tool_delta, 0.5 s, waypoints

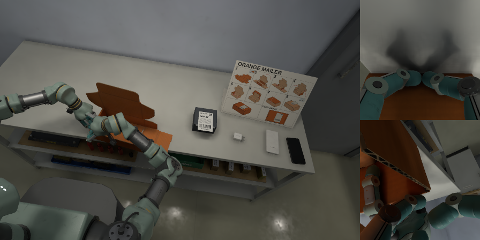R -342 865 497, -69 66 29, -71 -55 -43, 9, tips 0 0 147, 16 9 108, -16 10 108. L -338 933 555, 43 89 -11, -22 22 95, 10, tips 0 12 145, 9 -2 144, -16 -10 147. Base. Camera 1754, 8 84 54, 100 -9 0

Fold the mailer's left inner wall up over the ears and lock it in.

R541476401512510490506t500492503i500500501m500500500 L501495497486524501490t500500499i497499500m506505497 B500500500
